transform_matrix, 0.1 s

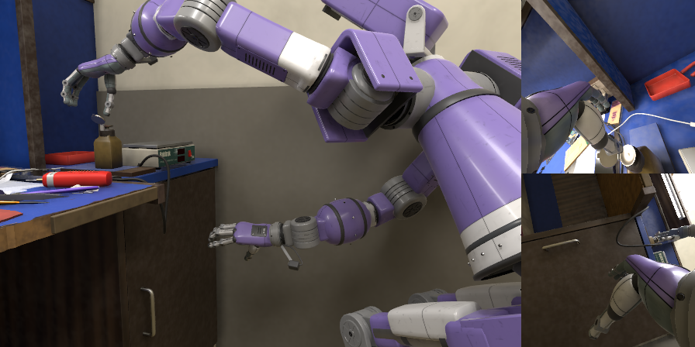R 490 306 132, 76 27 -59, 7 87 49, 96, tips 15 -12 123, 21 104 125, 4 107 125, -13 107 122. L 610 632 523, 8 26 -96, -46 -85 -26, 73, tips 15 -2 125, 21 -91 125, 4 -91 125, -12 -91 122. Camera -426 656 492, 89 -43 -15, -44 -90 0
right matrix: -0.640 0.072 0.765 0.490 0.416 0.869 0.267 0.306 -0.646 0.489 -0.586 0.132; gripper: 0.096; thumb: 0.015 -0.012 0.123; index: 0.021 0.104 0.125; middle: 0.004 0.107 0.125; ring: -0.013 0.107 0.122
left matrix: 0.882 -0.464 0.079 0.610 -0.468 -0.846 0.255 0.632 -0.051 -0.262 -0.964 0.523; gripper: 0.073; thumb: 0.015 -0.002 0.125; index: 0.021 -0.091 0.125; middle: 0.004 -0.091 0.125; ring: -0.012 -0.091 0.122

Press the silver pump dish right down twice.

right matrix: -0.640 0.072 0.765 0.490 0.416 0.869 0.266 0.306 -0.646 0.489 -0.586 0.132; index: 0.020 0.107 0.124; middle: 0.004 0.106 0.125; ring: -0.012 0.107 0.121
left matrix: 0.882 -0.464 0.079 0.610 -0.468 -0.846 0.255 0.634 -0.052 -0.262 -0.964 0.510; index: 0.021 -0.090 0.125
